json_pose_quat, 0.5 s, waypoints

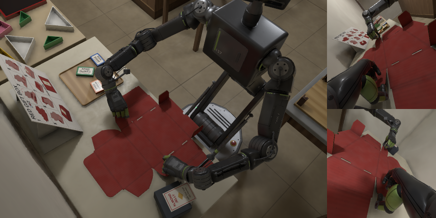R 554 -176 21, 3 16 -99, 17 97 17, 17, tips 16 24 107, 17 68 108, 6 44 75, -10 40 66, -21 39 59. L 552 173 22, 3 -16 -99, -18 97 -17, 16, tips 17 -25 107, 17 -68 108, 6 -43 75, -10 -40 66, -21 -39 59. Base. Camera 881 418 1171, -37 -37 -85, -76 65 5
{"right": {"position": [0.554, -0.176, 0.021], "rotation": [0.007, 0.086, 0.993, 0.083], "gripper": 0.017, "thumb": [0.016, 0.024, 0.107], "index": [0.017, 0.068, 0.108], "middle": [0.006, 0.044, 0.075], "ring": [-0.010, 0.040, 0.066], "little": [-0.021, 0.039, 0.059]}, "left": {"position": [0.552, 0.173, 0.022], "rotation": [0.009, -0.092, 0.992, -0.083], "gripper": 0.016, "thumb": [0.017, -0.025, 0.107], "index": [0.017, -0.068, 0.108], "middle": [0.006, -0.043, 0.075], "ring": [-0.010, -0.040, 0.066], "little": [-0.021, -0.039, 0.059]}, "base": [0.000, 0.000, 0.000]}

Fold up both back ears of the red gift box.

{"right": {"position": [0.555, -0.165, 0.035], "rotation": [0.006, 0.080, 0.993, 0.087], "gripper": 0.001, "thumb": [0.018, 0.031, 0.105], "index": [0.017, 0.069, 0.108], "middle": [0.006, 0.043, 0.075], "ring": [-0.010, 0.040, 0.067]}, "left": {"position": [0.552, 0.163, 0.035], "rotation": [0.011, -0.095, 0.992, -0.084], "gripper": 0.001, "thumb": [0.018, -0.030, 0.105], "little": [-0.021, -0.039, 0.060]}}
